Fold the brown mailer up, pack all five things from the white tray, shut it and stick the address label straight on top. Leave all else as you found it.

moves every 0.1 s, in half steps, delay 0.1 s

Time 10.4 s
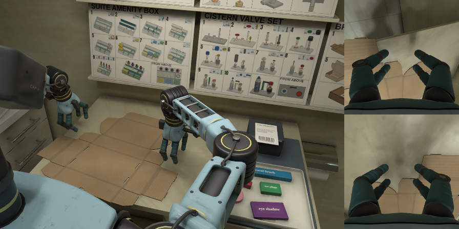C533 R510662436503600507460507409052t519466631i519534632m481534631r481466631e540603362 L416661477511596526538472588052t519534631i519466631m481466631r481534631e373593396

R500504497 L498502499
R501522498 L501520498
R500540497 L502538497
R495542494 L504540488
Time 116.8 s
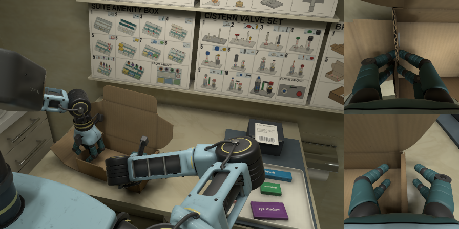C533 R492663422531559574592501461052t519466631i519534631m481534631r481466631e543604360 L440668434506600504592496461000t519500629i519486629m481480628r481494627e375588395

R499454492465500514500
R497454490461500516500e510462490
R495456489461500516500e509468491
R494458488460500518500t500503500i500498500m500498500r500502500
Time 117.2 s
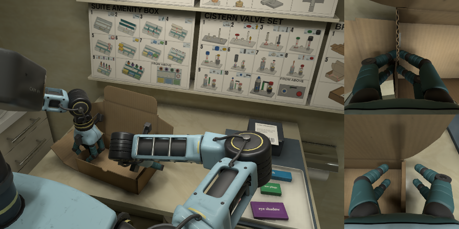C533 R492656421526575561592500461052t519466631i519534631m481534631r481466631e546599358 L441668434505600504592496461000t518500629i519486629m481480628r481494627e375588395

R492466487462512522500t500512500i500488500m500488500r500512500
R491478486464530526500t500512500
R491488486467546528500t500506500i500488500m500489500r500511500
R491494486469558529500t500505500i500495500m500495500r500505500
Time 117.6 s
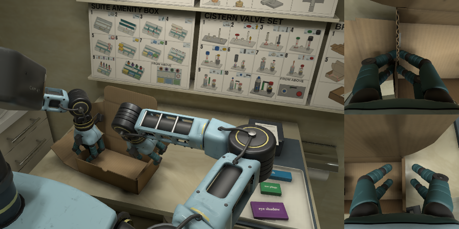C533 R490650419519589541589502455035t519475632i519526631m481526631r481474631e546595358 L441668434505600504592496461000t518500629i519486629m481480628r481494627e375587395

R492498484470564530500t500503499m500498499
R492500484470566530500t500509497i500491497m500490497r500510497
R493504483470566530500t500502499i500498499m500498499r500502499
R495504484470566530500t500505499i500491498m500492498r500508498
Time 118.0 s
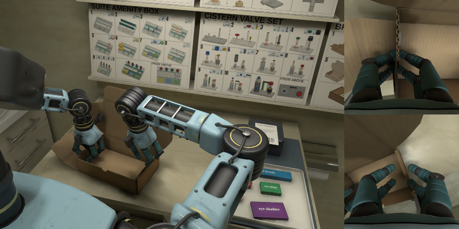C533 R489649416512598517566505425022t519481630i519520631m481519630r481480631e543597360 L440668434505600504592496461000t518500629i519486629m481480628r481494627e375587395

R495504486475550524500t500497502i500503502m500503502r500497502
Rt500497501
hold
R500498497500502500500i500502500r500498500
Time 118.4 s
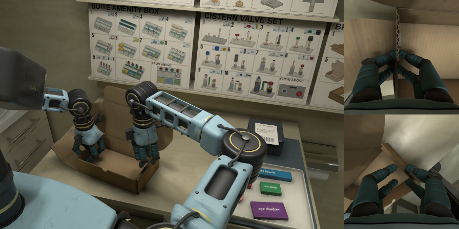C533 R488650413500600500539500408019t519482631i519518631m481517631r481483631e543600360 L441668434505600504592496461000t518500629i519486629m481480628r481494627e375587395

Rm500501500r500499500
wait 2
Lt501493496i500512496m500510497
hold
R501500496
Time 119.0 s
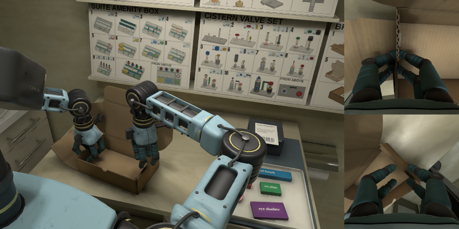C533 R487650413500600500538500408023t519480631i519519631m481519631r481481631e543600360 L441668434505600504592496461000t518500629i519486629m481480628r481494627e375587395

R502500494
hold
hold
hold
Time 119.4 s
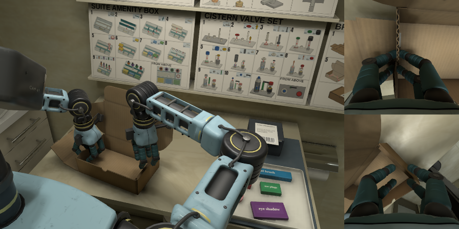C533 R488650413500600500538500408023t519480631i519519631m481519631r481481631e543600360 L441668434506600504592496461000t519500629i519486630m481480628r481494627e375587395

R498508489500504500500
R499518482500508500500
R500524480500508500500
R499524487
R500524493
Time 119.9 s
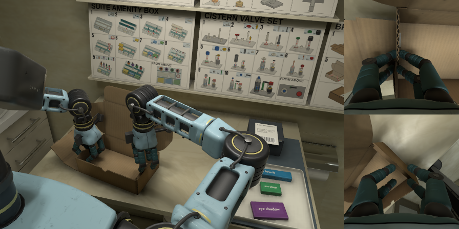C533 R488653411500600500535500406023t519480631i519519631m481519631r481481631e544602359 L441668434506600504592496461000t519500629i519486630m481480628r481494627e375587395

R498526496
R500526497m500502501
R500526497t500500501i500499500r500501500
Rt500503500i500493498m500495500r500507498
